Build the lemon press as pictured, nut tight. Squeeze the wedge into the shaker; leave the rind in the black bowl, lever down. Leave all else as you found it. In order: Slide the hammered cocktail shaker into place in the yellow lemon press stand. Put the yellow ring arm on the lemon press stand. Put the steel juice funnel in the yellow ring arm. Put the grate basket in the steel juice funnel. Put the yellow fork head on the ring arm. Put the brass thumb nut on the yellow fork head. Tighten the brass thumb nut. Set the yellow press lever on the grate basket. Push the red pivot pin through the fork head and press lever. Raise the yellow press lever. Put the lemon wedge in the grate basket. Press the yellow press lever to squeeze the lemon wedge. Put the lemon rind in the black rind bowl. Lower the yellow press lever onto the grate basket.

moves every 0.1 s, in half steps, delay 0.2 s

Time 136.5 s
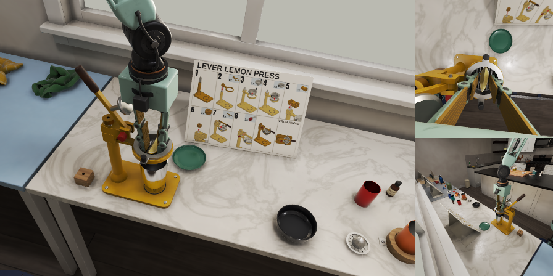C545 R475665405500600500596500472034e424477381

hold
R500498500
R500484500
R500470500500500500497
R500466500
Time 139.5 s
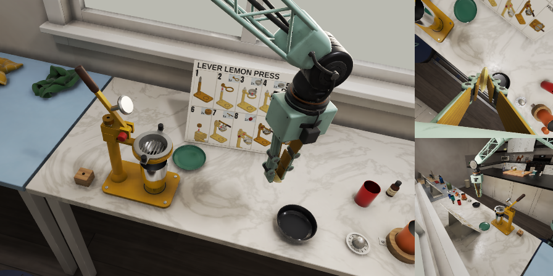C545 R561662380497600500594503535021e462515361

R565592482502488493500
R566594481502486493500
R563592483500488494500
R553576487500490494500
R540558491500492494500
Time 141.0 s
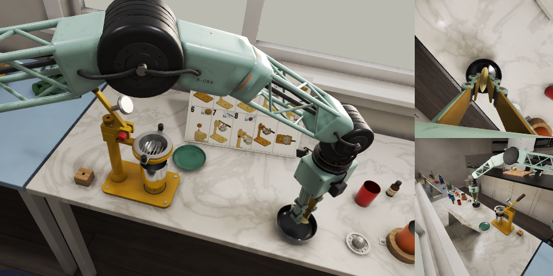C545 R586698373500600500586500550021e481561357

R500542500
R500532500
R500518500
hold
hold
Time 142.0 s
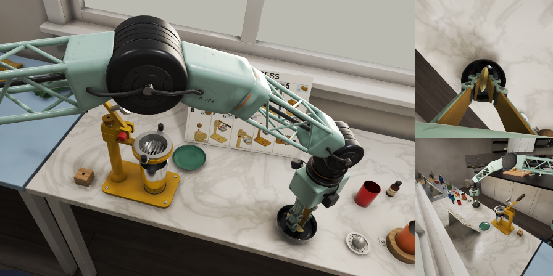C545 R586709374500600500586500550021e482570358

hold
hold
hold
hold
R499482501
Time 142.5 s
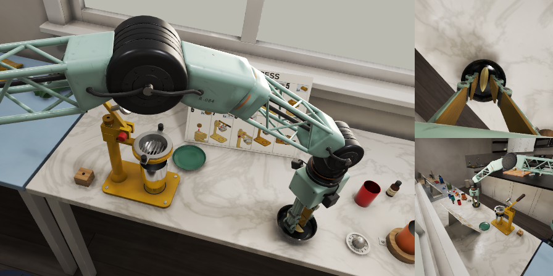C545 R586709374500600500586500550036e482570358

R496450501
R481424503500496500500
R458416511500492500500
R438418518499490501500
R430416520499490501500
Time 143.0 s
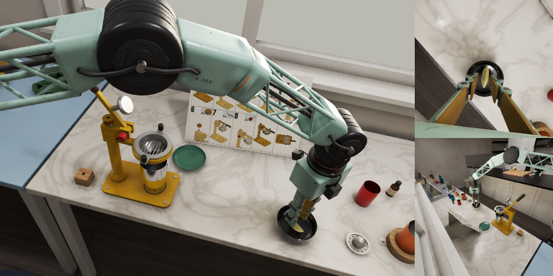C545 R583698374501600500585499552036e480560358

R428416522498490504500
R427416520500488506500
R427418520500488506500
R427418520500488506500
R428418522500488506500
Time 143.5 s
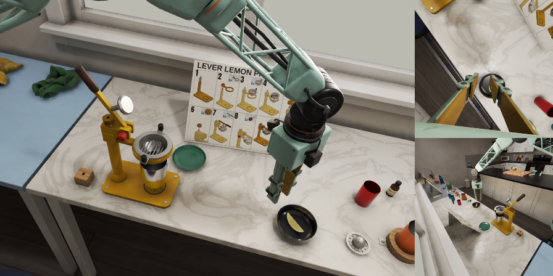C545 R564676379503600500580498560036e468526361

R425420522498488507500
R422424521498488507500
R417430524498486507500
R412436525500484506500
R407444528500484506500
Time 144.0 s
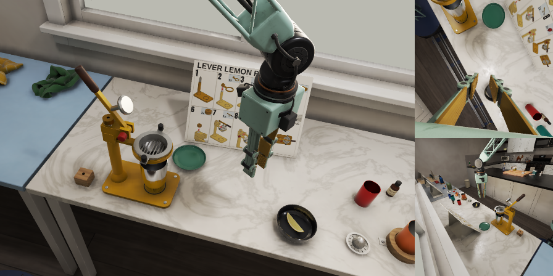C545 R543655385503600500572498569036e451500363

R404452528498484507500
R402456529498482507500
R402458529500480506500
R401458527500480506500
R401460527500482506500
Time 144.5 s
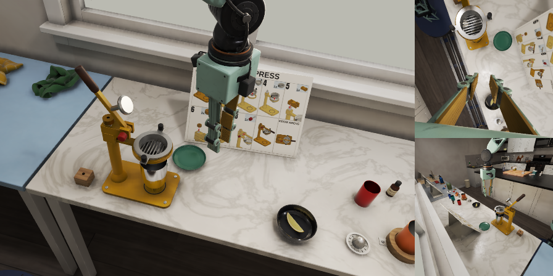C545 R517641392503600500560498580036e432480366

R402458529500482506500
R399458529500482506500
R401460530498480507500
R401460530498480507500
R402458529500482506500
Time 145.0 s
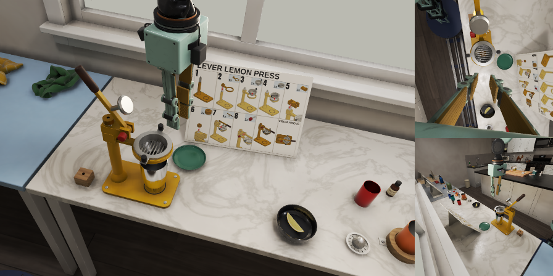C545 R490629399503600500545499589036e412464367

R401458527500482506500
R401460527500482506500
R399466532500484506500
R397470529500486506500
R397484529500490506500
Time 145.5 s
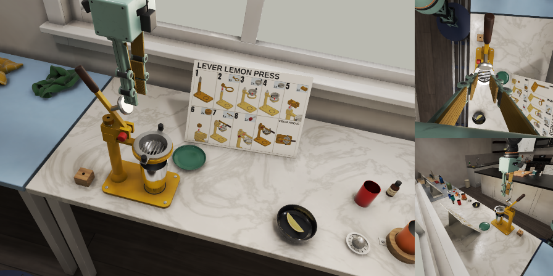C545 R463619407503600500529500596036e390452368

R399504529
R421524523
R460544512
R490544504503500506500
R501526501
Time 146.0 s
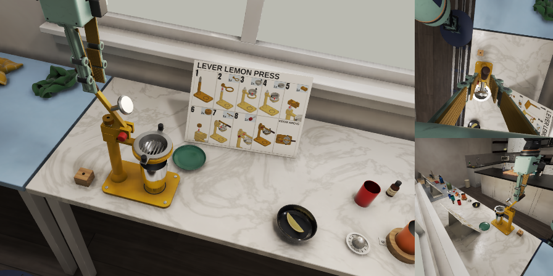C545 R439619413503600499524500597036e373445368

hold
R500498500
hold
hold
R500500500500500500481
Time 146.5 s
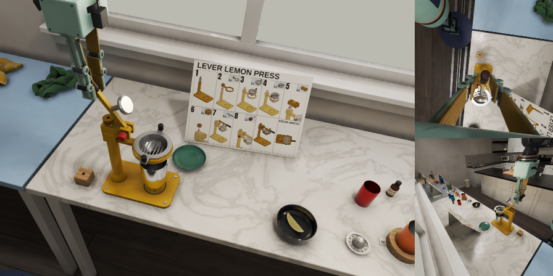C545 R439624413500600500524500597036e377447371

hold
hold
hold
hold
hold
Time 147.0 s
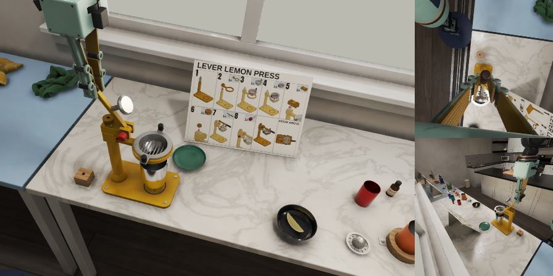C545 R439624413500600500524500597020e377448371

R501498499
R516492497500498500496
R534482490
R556478484
R573478483
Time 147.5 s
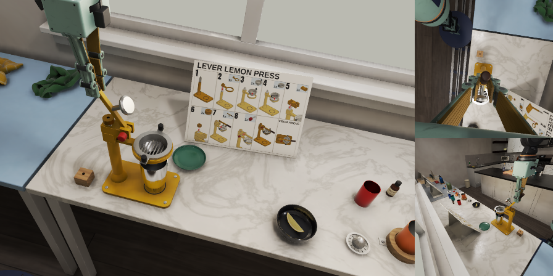C545 R441622413500600500523500597020e378447370

R580486481
R582496480
R580508479
R580518479
R576528480
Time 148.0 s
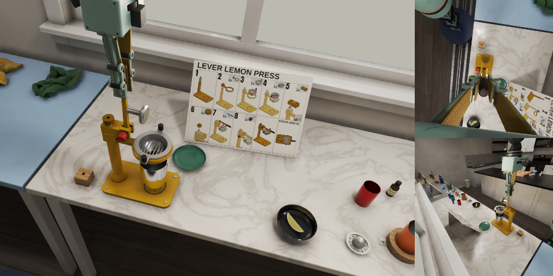C545 R461619408498600500523500597020e387450368

R573538483
R567546485
R562554485
R553562484
R546566488
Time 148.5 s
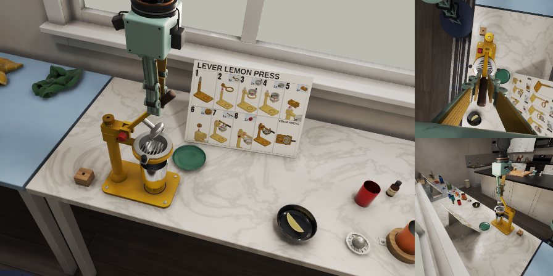C545 R480628403498600500523500597020e403459369

R537572491
R529574493
R519564497
R511552498
R504536499
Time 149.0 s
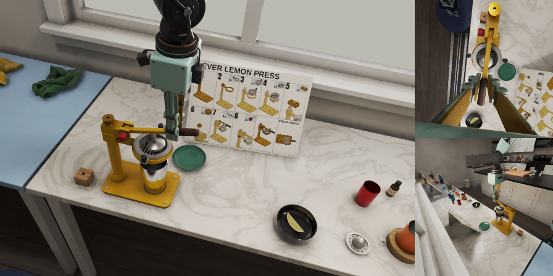C545 R491647400499600500523500597020e420471372

R503526500
R501512499
hold
hold
hold
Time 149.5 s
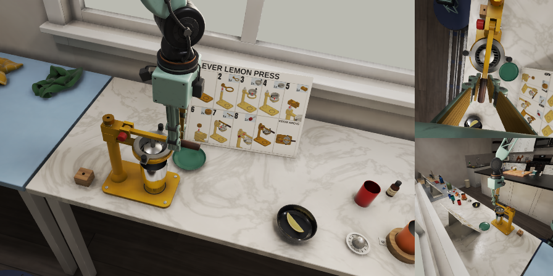C545 R492655400500600500523500597020e426476374

R500500500
hold
hold
hold
hold
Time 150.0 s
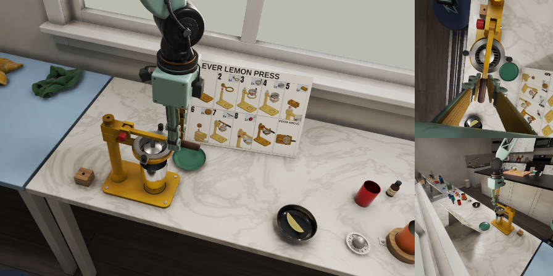C545 R492655400500600500523500597020e426476374

hold
hold
hold
hold
R500500500500500500530
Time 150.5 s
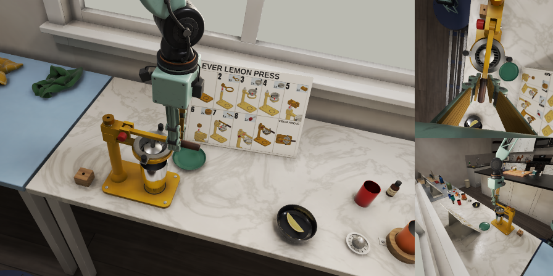C545 R492655400500600500523500597020e426476374

hold
hold
hold
hold
hold
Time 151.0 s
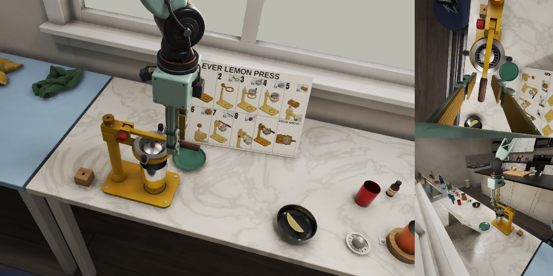C545 R492655400500600500523500597050e426476374

R500484500
R499458499
R489434491
R474422477
R462418467
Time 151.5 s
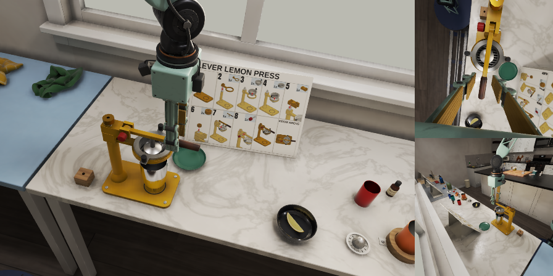C545 R492649400500600500523500597050e423474373

R458418462
R465430467
R473448476
R484470485
R492488494
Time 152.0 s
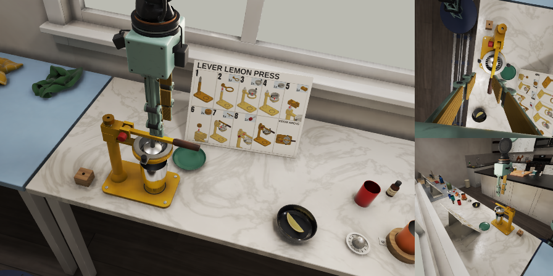C545 R482628391502600501523499597050e406459363

hold
hold
hold
hold
hold
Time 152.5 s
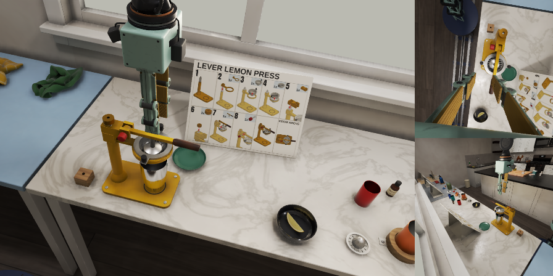C545 R481626390500600500523500597050e403457362

R499500499
hold
hold
hold
hold
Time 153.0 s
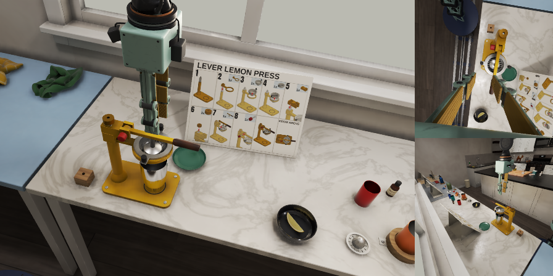C545 R481626390500600500523500597050e403457362

hold
hold
hold
hold
hold
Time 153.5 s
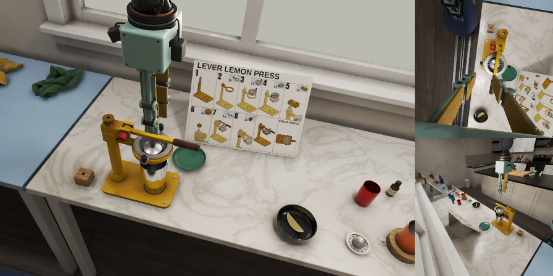C545 R481626390500600500523500597050e403457362

hold
hold
hold
hold
hold
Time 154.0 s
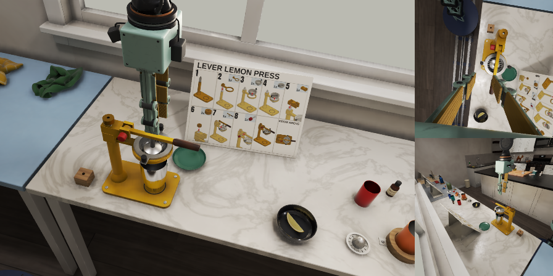C545 R481626390500600500523500597050e403457362

done
